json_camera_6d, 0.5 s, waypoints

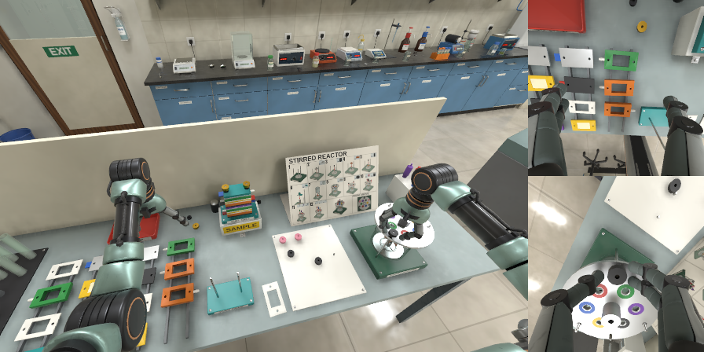R 420 180 696, 0 74 68, -74 -45 49, 32, tips 0 -25 145, 12 24 147, -12 24 147. L -332 164 699, 0 74 68, 98 -15 16, 126, tips 0 75 145, 12 -74 147, -12 -74 147. Base. Head -12 42. Camera 795, 0 -74 -67
{"right": {"position": [0.420, 0.180, 0.696], "rotation": [-0.669, 0.502, -0.548, -0.743, -0.453, 0.492], "gripper": 0.032, "thumb": [0.000, -0.025, 0.145], "index": [0.012, 0.024, 0.147], "middle": [-0.012, 0.024, 0.147]}, "left": {"position": [-0.332, 0.164, 0.699], "rotation": [-0.214, -0.661, 0.719, 0.977, -0.146, 0.157], "gripper": 0.126, "thumb": [0.000, 0.075, 0.145], "index": [0.012, -0.074, 0.147], "middle": [-0.012, -0.074, 0.147]}, "base": [0.000, 0.000, 0.000], "head": [-0.216, 0.737]}

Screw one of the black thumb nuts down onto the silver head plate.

{"right": {"position": [0.420, 0.178, 0.697], "rotation": [0.428, 0.610, -0.667, -0.904, 0.283, -0.321], "gripper": 0.032, "thumb": [0.000, -0.025, 0.145], "index": [0.012, 0.024, 0.147], "middle": [-0.012, 0.023, 0.147]}, "left": {"position": [-0.332, 0.164, 0.699], "rotation": [-0.215, -0.657, 0.722, 0.977, -0.144, 0.159], "gripper": 0.126, "thumb": [0.000, 0.075, 0.145], "index": [0.012, -0.074, 0.147], "middle": [-0.012, -0.074, 0.147]}, "base": [0.000, 0.001, 0.000], "head": [-0.216, 0.737]}
